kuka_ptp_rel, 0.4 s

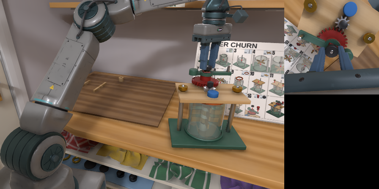R joints 13 39 -82 69 40 101 56, 352 -425 226, 0 0 -100, -65 76 0, 27. Torso joints 393. Base. Camera -259 -333 390, 89 17 -42, 19 -98 0

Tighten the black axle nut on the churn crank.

PTP_REL {A1 -0.14, A2 1.10, A3 -1.80, A4 0.04, A5 1.62, A6 0.72, A7 11.70}
GRIP(17.3)
